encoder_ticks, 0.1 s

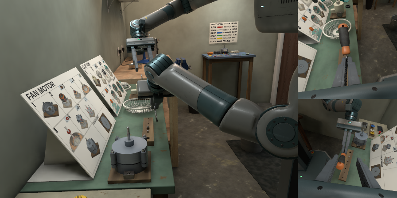R joints 57 82 -79 106 -44 57 -90, 456 -357 250, 2 78 -62, 100 -3 0, 55. L joints 24 2 -50 99 -129 75 -39, 447 -224 120, -7 -74 -67, -99 10 -1, 5. Torso joints 912. Base. Camera 603 570 403, -16 -94 -30, -98 18 -5
2692,2984,1150,3252,1544,2697,1020,55,2325,2065,1484,3169,577,2897,1602,5,912,0,0,2048

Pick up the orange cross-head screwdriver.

2692,2983,1150,3250,1544,2699,1019,55,2283,2072,1542,3179,646,2817,1544,0,912,0,0,2048
